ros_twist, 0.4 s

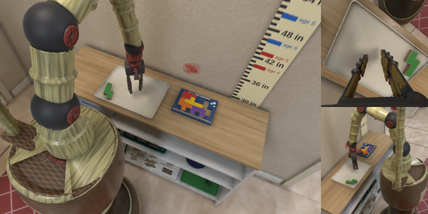R 518 0 79, 0 -1 -100, -61 79 -1, 38. Base. Camera -176 -385 1010, 56 18 -81, 41 -91 8

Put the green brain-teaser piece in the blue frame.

twist: {linear: {x: -0.029, y: 0.232, z: -0.001}, angular: {x: -0.02, y: 0.00, z: -0.58}}
gripper: {position: 0.038}
cmd_vel: {linear: {x: 0.000, y: 0.000}, angular: {z: 0.000}}
